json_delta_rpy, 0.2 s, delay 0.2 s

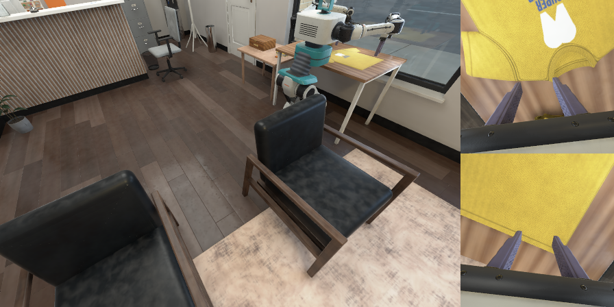R 571 -258 70, 0 0 -100, 95 31 0, 65. L 569 115 73, 6 6 -100, -97 24 -5, 65. Base. Camera -1420 -1146 752, 32 62 -72, 85 -52 -7

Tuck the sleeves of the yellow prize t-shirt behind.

{"right": {"position": {"x": 2.6, "y": -6.5, "z": -11.1}, "rotation": {"roll": 0.0, "pitch": -0.1, "yaw": -4.7}, "grip": 0.46}, "left": {"position": {"x": -0.1, "y": -3.3, "z": -11.9}, "rotation": {"roll": -1.2, "pitch": 1.0, "yaw": 4.3}, "grip": 0.45}}
